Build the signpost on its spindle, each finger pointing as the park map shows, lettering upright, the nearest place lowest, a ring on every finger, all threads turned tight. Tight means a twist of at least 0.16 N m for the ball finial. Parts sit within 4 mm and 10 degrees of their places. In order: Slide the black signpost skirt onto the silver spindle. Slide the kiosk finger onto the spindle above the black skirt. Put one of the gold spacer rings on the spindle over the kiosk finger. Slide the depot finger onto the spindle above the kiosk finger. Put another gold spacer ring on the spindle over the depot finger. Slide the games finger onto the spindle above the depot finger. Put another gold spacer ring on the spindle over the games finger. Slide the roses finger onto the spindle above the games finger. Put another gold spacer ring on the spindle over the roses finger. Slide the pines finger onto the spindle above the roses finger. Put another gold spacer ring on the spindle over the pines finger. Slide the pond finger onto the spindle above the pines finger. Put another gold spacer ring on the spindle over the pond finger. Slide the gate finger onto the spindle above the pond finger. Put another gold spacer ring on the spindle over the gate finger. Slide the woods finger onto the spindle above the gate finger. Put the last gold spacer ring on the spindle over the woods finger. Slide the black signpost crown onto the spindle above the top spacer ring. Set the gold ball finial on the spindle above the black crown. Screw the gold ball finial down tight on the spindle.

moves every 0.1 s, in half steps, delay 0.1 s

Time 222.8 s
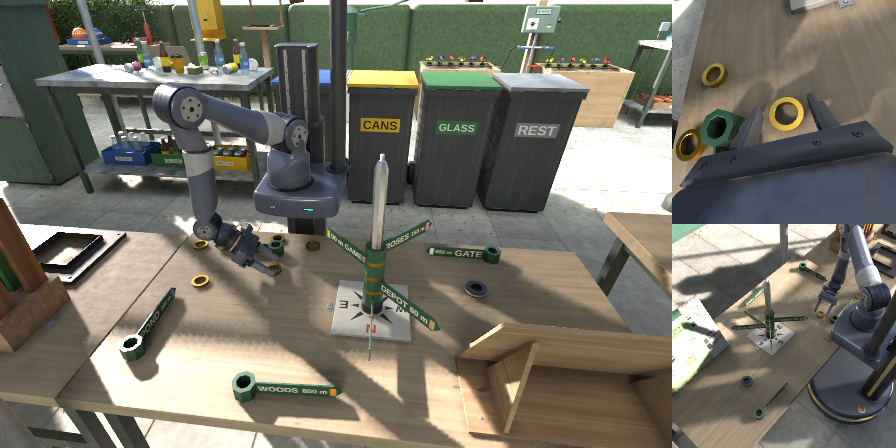C533 R452681470577564499499500400065e406558469

hold
R500500500500500500472
hold
hold
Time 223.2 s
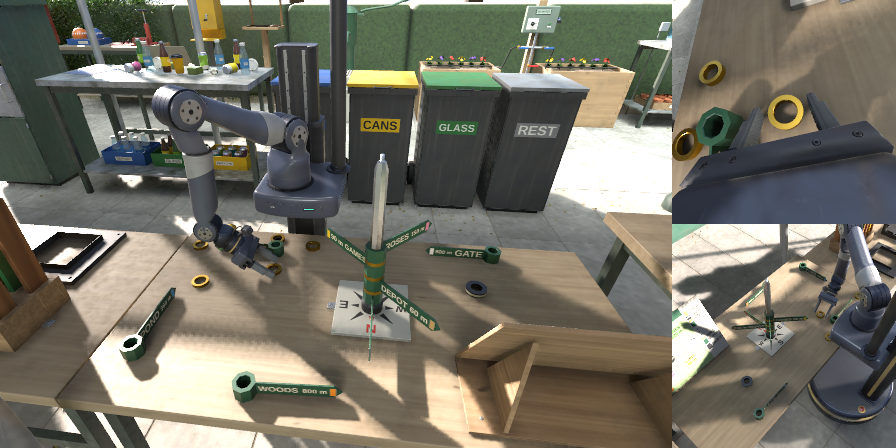C533 R452681470577564499499500400059e406559469

hold
hold
hold
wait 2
R502480501
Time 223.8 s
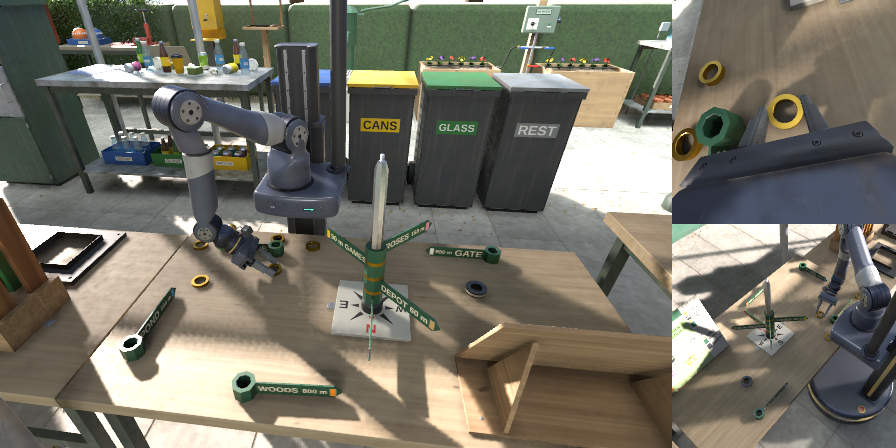C533 R452681470577564499499500400048e406559469

R502458501
R506428494
R513402484502500501500
R525388473503500502500
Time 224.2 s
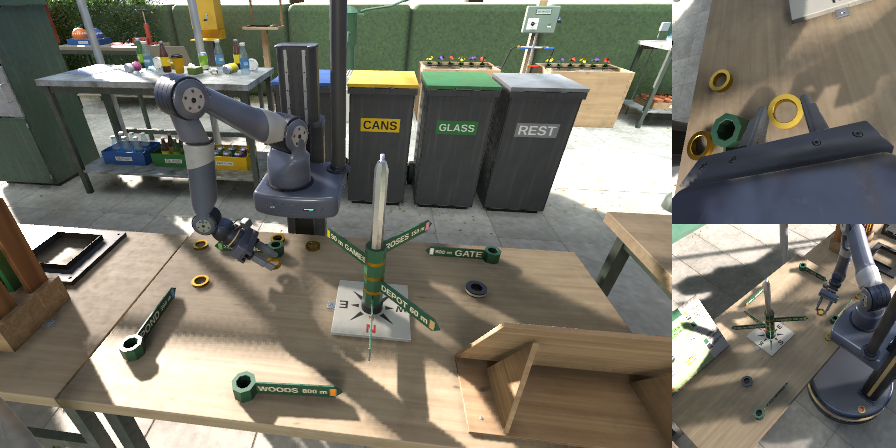C533 R453669468576565499499500400047e413544474

R534384463503500502500
R539386459504504505500
R543386457504508505500
R548388457504510505500
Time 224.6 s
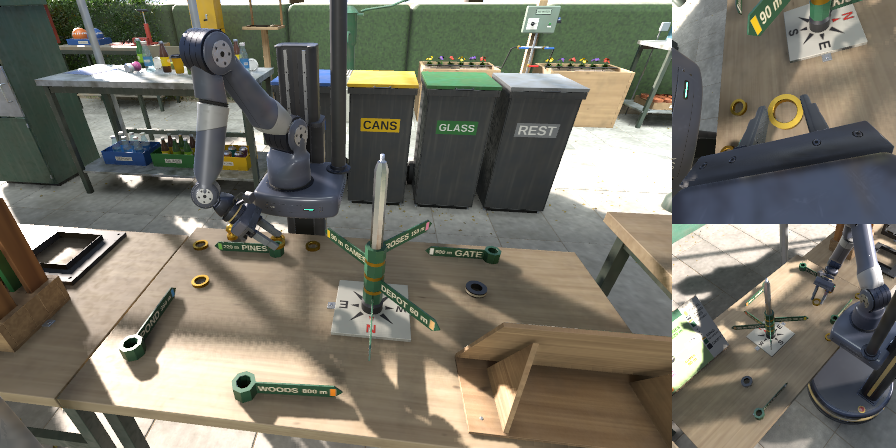C533 R460644460573568500497503400047e433522486

R549390456505512503500
R552388455505516503500
R552390455504518501500
R553390456503516499500
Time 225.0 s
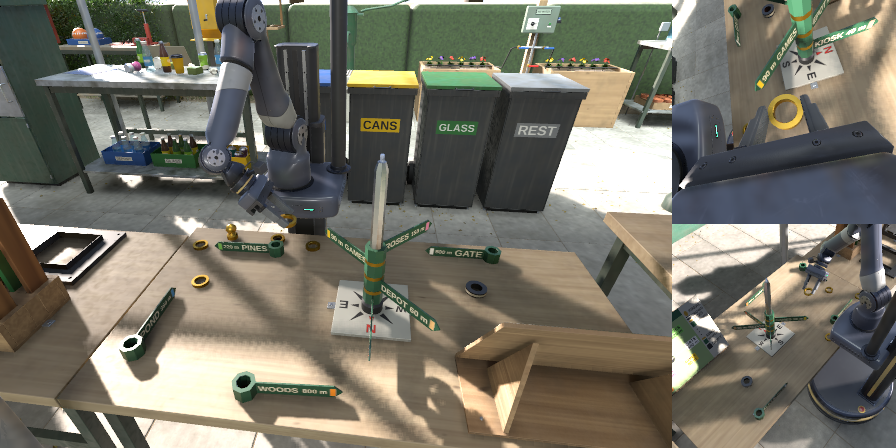C533 R471620450570571495486507401047e448510503

R555388457502516497500
R557390458501514496500
R555388457499512494500
R557386458494508494500
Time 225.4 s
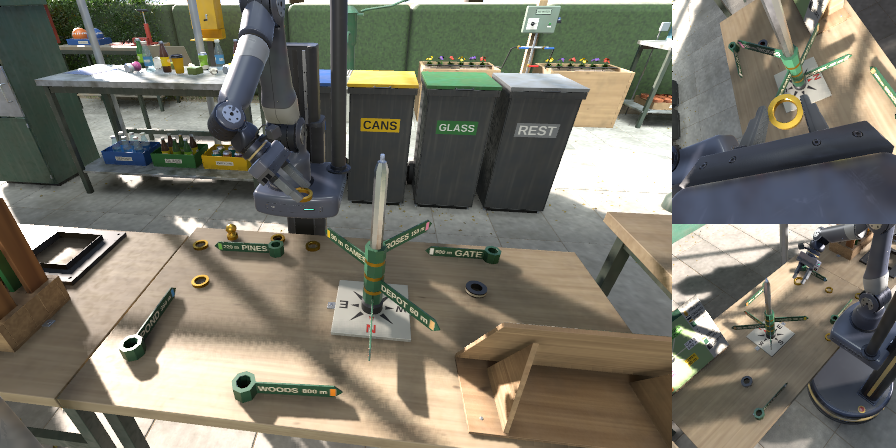C533 R483596441571570488476508403047e456505516

R554390462493506493500
R549400466492504494500
R543414471489502495500
R530440479492500494500
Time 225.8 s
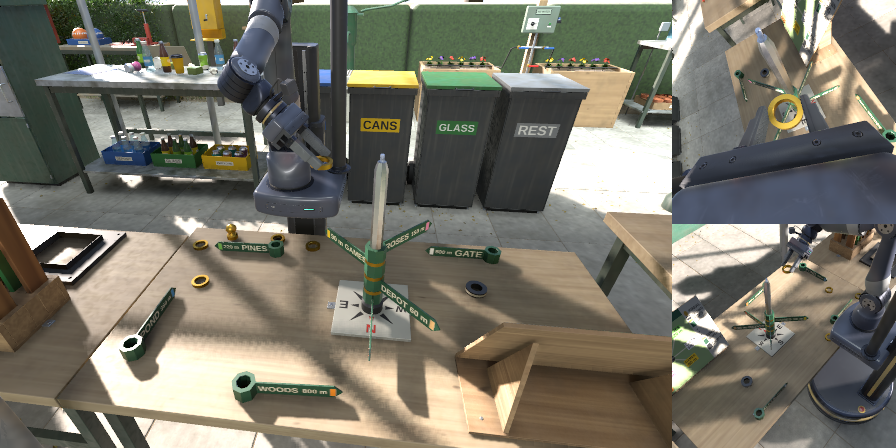C533 R495573432572567482472504404047e459504523

R518462488495500497500
R508482496
hold
hold
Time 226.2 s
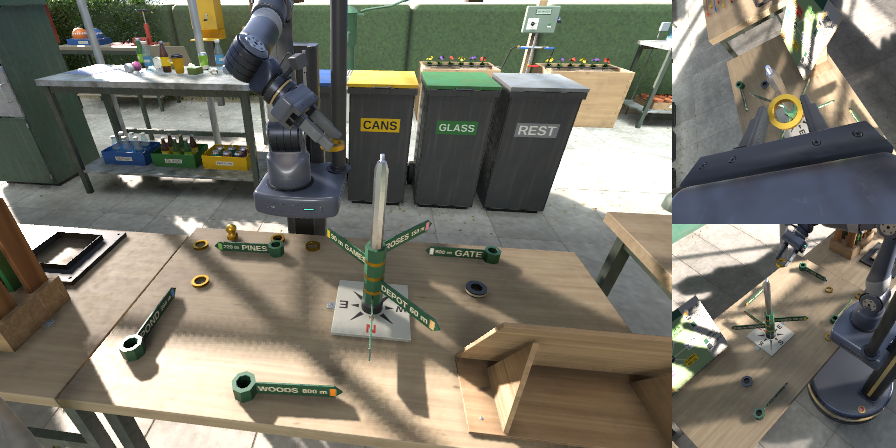C533 R499566430573565480472501404047e459504523

R498500499
B500501500
B500509500
B499524501
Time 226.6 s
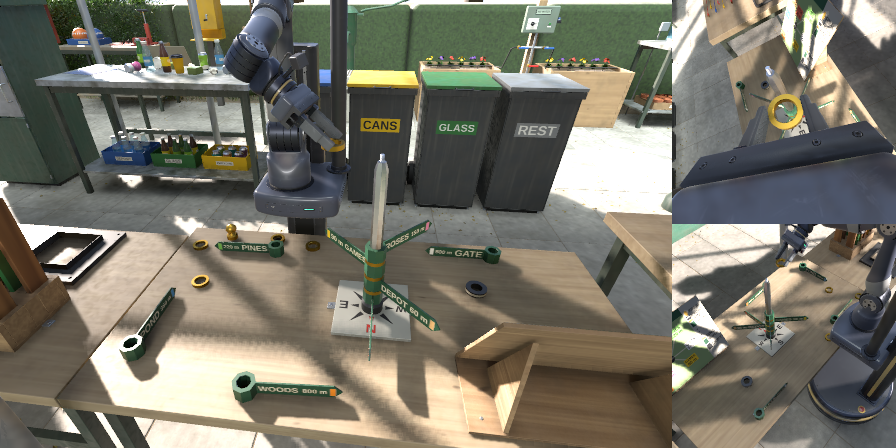C533 R500566430574564480472501404047e460504523

B499539501
R506500502 B499547501
B499546501
B499537501
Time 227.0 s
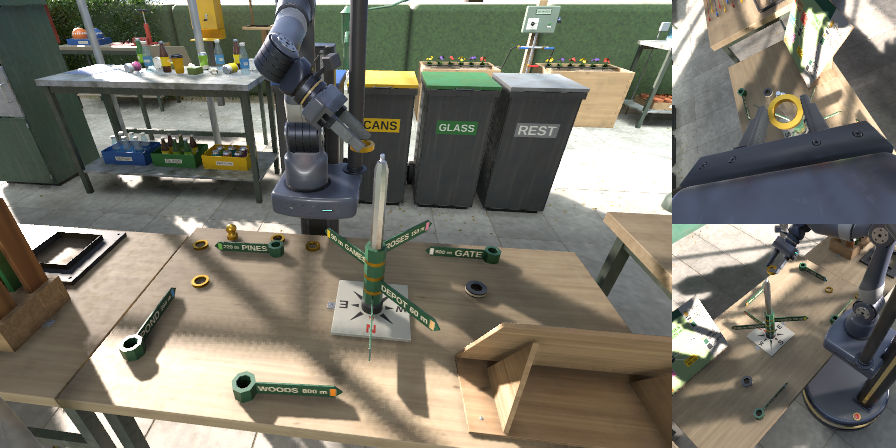C533 R519566428573565480472501404047e479504521

B500522501
hold
hold
hold
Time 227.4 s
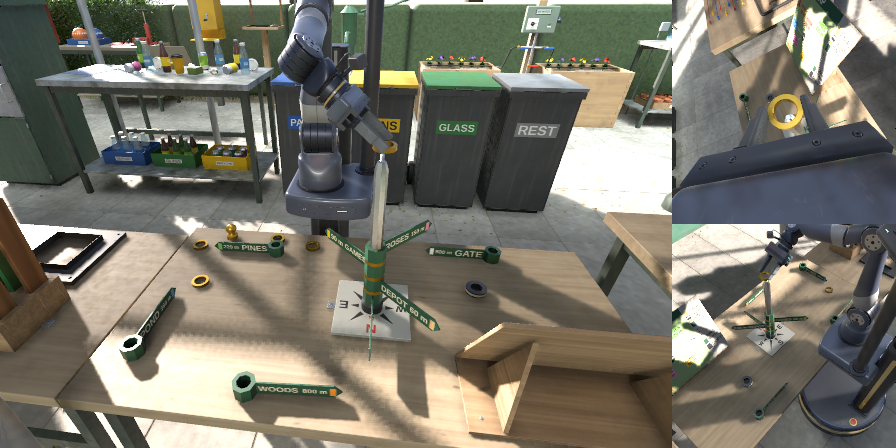C533 R524566427574565480473501404047e484504520

hold
hold
hold
hold
R499514502
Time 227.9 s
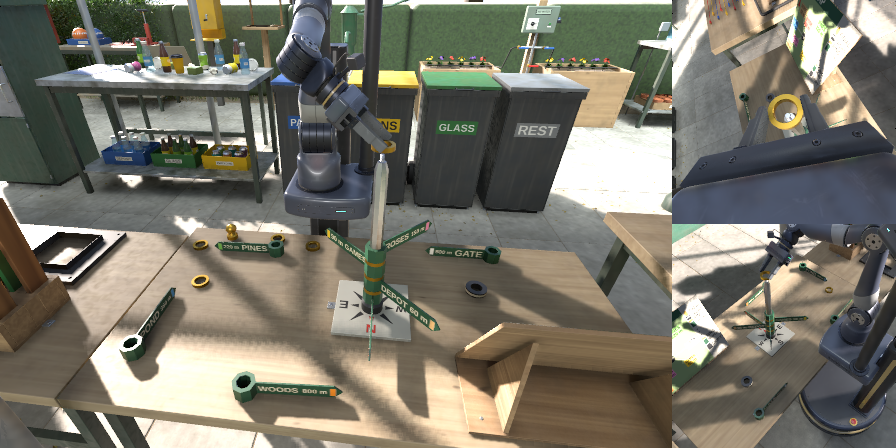C533 R525566427574565480473501404047e484504520

R501530503498500499500
R501546503
R499560502
R499578502
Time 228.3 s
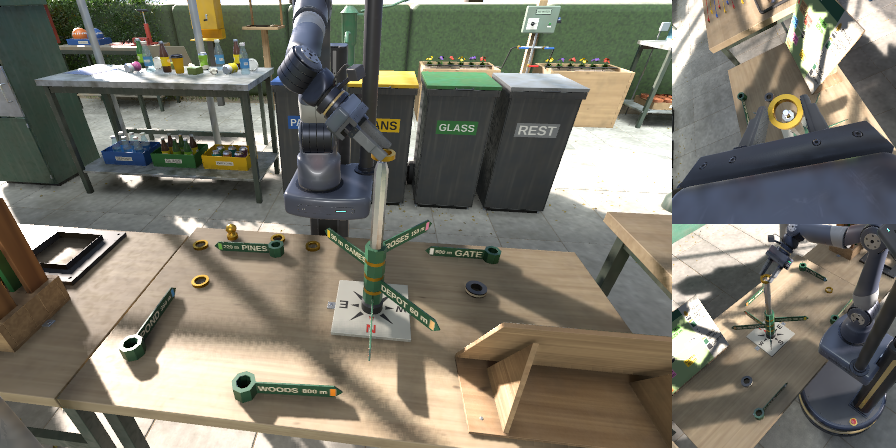C533 R525574428574564480473501404047e484505517

R499594502
R499606502
R497616501
R497620501
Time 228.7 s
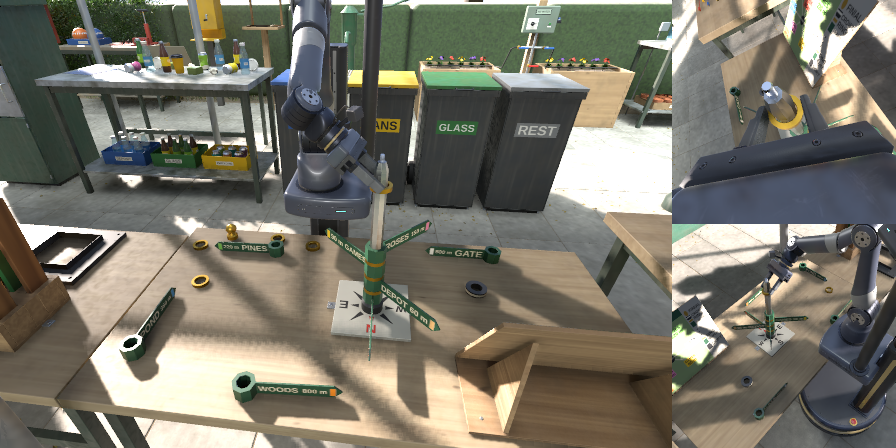C533 R525596428574564480473501404048e484507505

R499618502
R499606502
R499588502
R499562502
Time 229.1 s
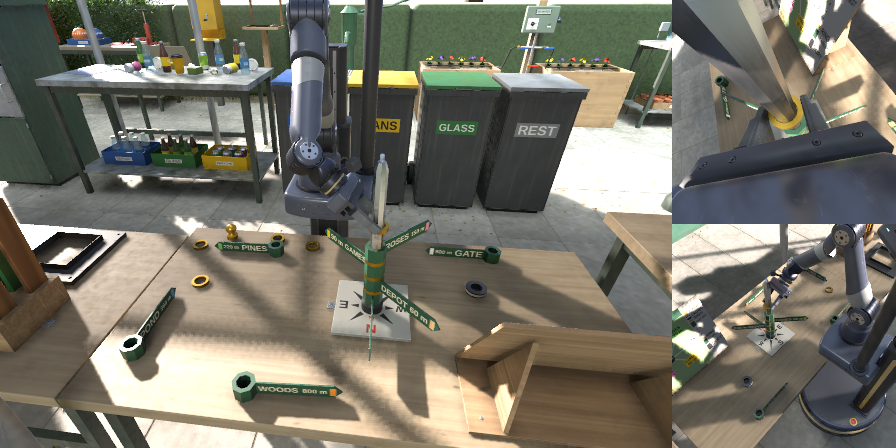C533 R525621428574564480473501404047e483515487

R499536502500500500517
R499516502
hold
hold
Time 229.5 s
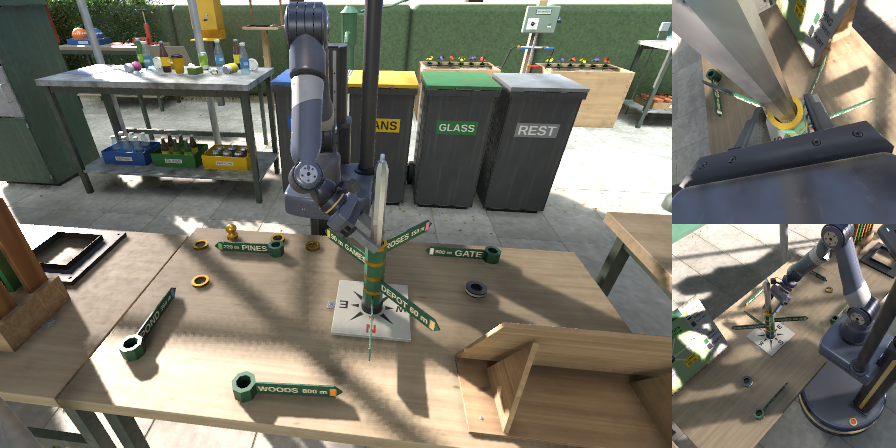C533 R525628428574564480473501404065e483517483

hold
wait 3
R497498501
hold
R499498502
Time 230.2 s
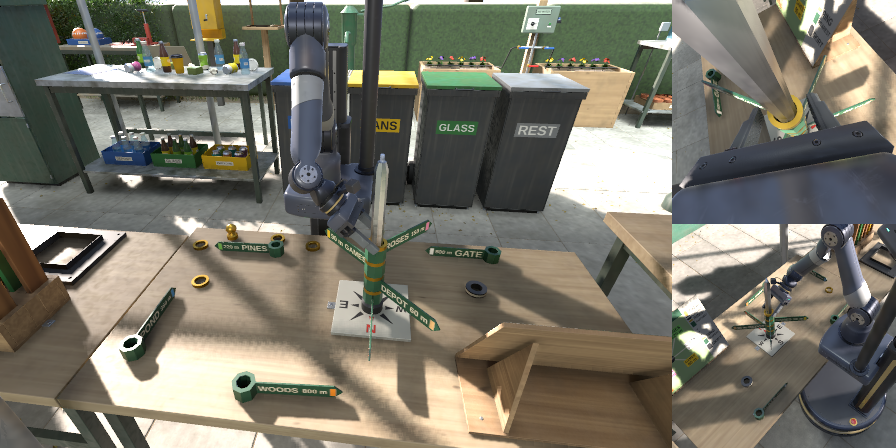C533 R525628428574564480473501404064e483517483

hold
hold
R489484505
R474468509
R451452516
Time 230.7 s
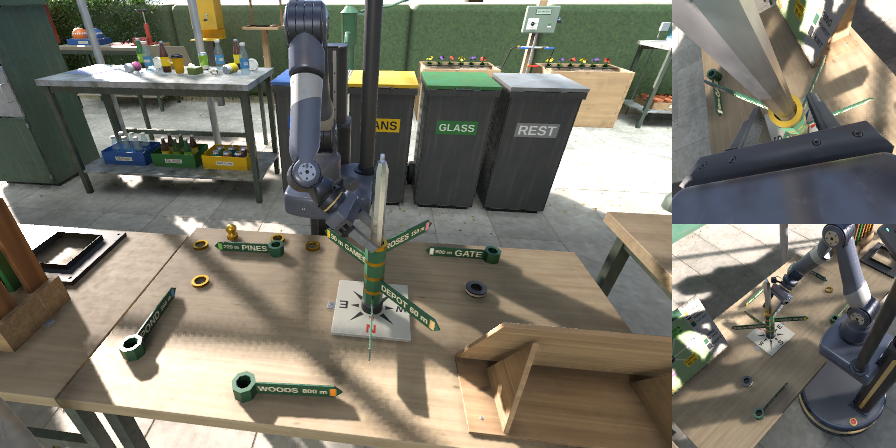C533 R522624429574564480473501404064e482515486

R430448523
R414470536497494501500
R405502549496490499497
R402526560499490502500
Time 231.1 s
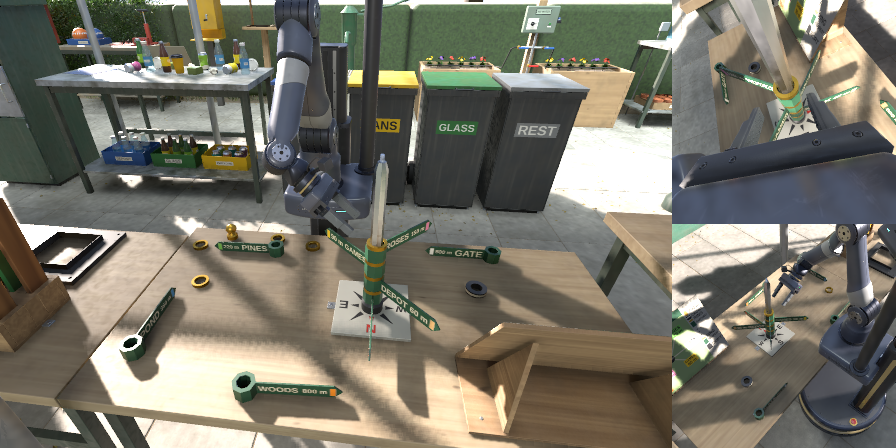C533 R505618436575564481476499403061e474512494

R400538568503492507500
R401544573506496509500
R402544574507500507500
R405546578507502507500
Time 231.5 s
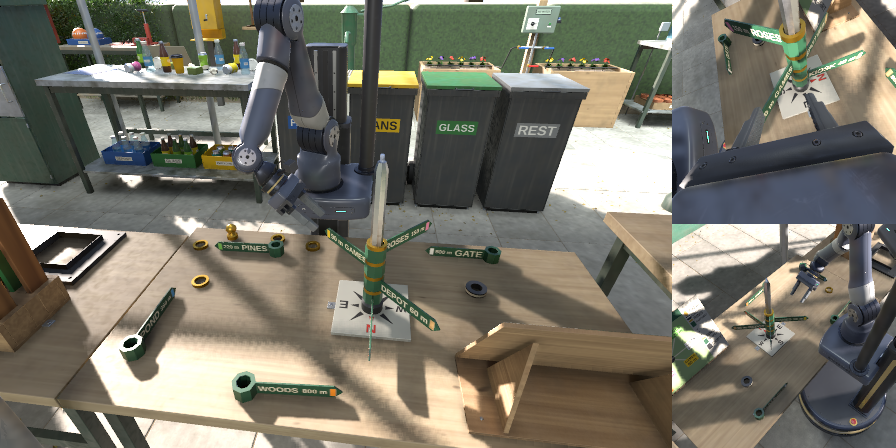C533 R483627451572567485479501402061e463514496

R406548579506504506500
R411548580505508503500
R414550582503510502500
R417556584500514500500
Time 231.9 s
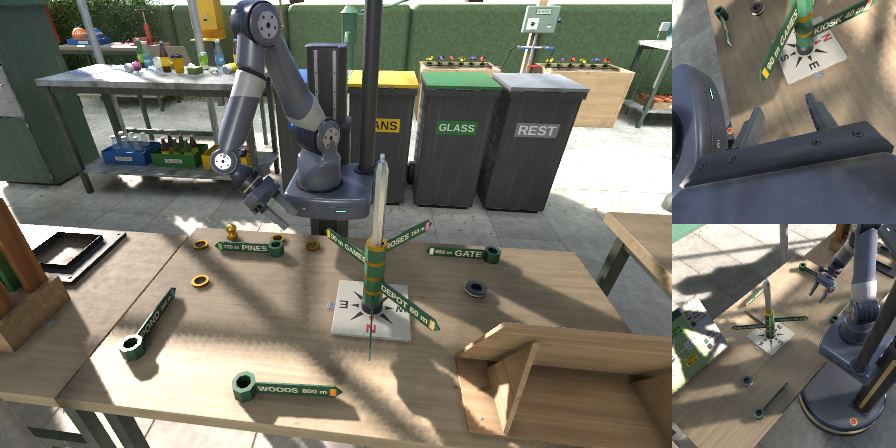C533 R464637468570569483473503404061e447518499

R423562583498516499500
R434570581497518498500
R443578578495520497500
R463578567495518497500
